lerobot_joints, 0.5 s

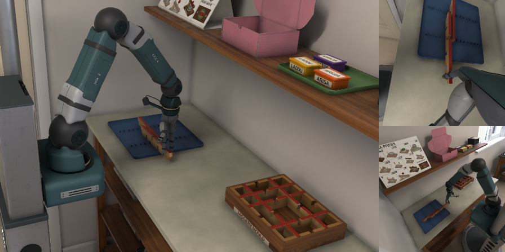R joints -18 22 119 39 -32, 420 114 94, -38 -47 -80, 51 62 -60, 96, tips 15 -36 106, 27 114 121, 4 150 106. Torso joints 616. Base. Camera -215 -1279 908, 42 80 -42, 89 -45 5
{"j1.pos": -18.4, "j2.pos": 22.0, "j3.pos": 118.8, "j4.pos": 39.2, "j5.pos": -32.3, "grip.pos": 100, "thumb_x.pos": 14.9, "thumb_y.pos": -36.1, "thumb_z.pos": 106.4, "index_x.pos": 26.7, "index_y.pos": 114.4, "index_z.pos": 120.6, "middle_x.pos": 4.2, "middle_y.pos": 149.6, "middle_z.pos": 105.6, "t1.pos": 616.0, "forward.pos": 0.0, "left.pos": 0.0, "turn_left.pos": 0.0}

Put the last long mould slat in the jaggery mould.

{"j1.pos": -29.3, "j2.pos": 22.9, "j3.pos": 110.4, "j4.pos": 46.8, "j5.pos": -20.3, "grip.pos": 100, "thumb_x.pos": 14.8, "thumb_y.pos": -36.5, "thumb_z.pos": 105.9, "index_x.pos": 27.2, "index_y.pos": 117.1, "index_z.pos": 119.1, "middle_x.pos": 4.3, "middle_y.pos": 150.0, "middle_z.pos": 105.3, "t1.pos": 615.9, "forward.pos": 0.0, "left.pos": 0.0, "turn_left.pos": 0.0}
